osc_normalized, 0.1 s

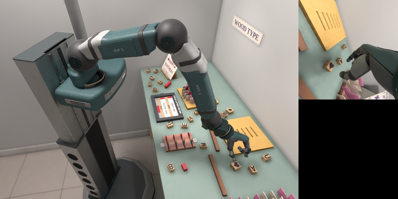R 701 3 91, 30 -40 -87, 83 55 3, 26, tips 15 18 124, 15 75 126, 6 43 75. Base. Camera 503 -528 824, -26 71 -66, 95 30 -5

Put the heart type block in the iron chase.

[0.000, 0.000, -0.054, 0.000, 0.000, 0.000, 0.46, 0.000, 0.000, 0.000, 0.000, 0.000, 0.000, 0.000, 0.000, 0.000, 0.000, 0.000, 0.000]
